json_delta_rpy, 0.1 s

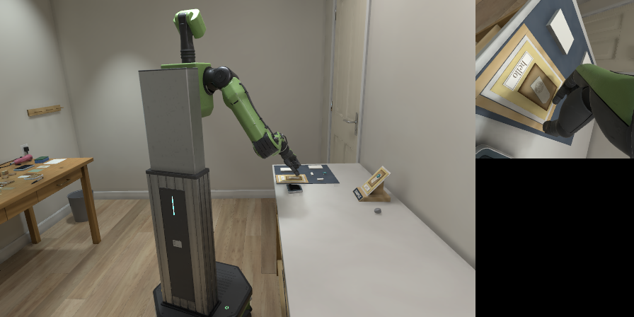R 349 -428 41, -18 -59 -78, 96 6 -26, 20, tips 15 22 125, 15 72 125, 6 43 74, -10 41 66. Base. Camera -1149 -761 561, 88 40 -27, 40 -92 -4

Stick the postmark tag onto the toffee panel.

{"arm": {"position": {"x": 0.1, "y": -3.4, "z": -4.2}, "rotation": {"roll": 0.0, "pitch": 0.1, "yaw": 0.1}}}
